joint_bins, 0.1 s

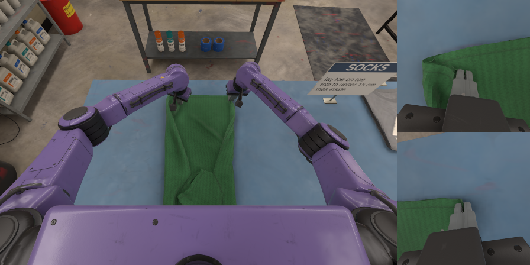R joints 53 23 121 62 -104 -83 52, 649 -158 859, 25 12 -96, 6 -99 -11, 4. L joints 65 16 98 61 -99 -85 51, 628 88 862, 24 4 -97, -37 -92 -13, 2. Torso joints 840. Base. Head 0 63. Camera 113 0 1536, 45 0 -89, 0 -100 0

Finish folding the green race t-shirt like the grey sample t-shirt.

128 128 128 128 128 128 128 4 128 128 128 128 128 128 127 0 128 128 128 128 128 128
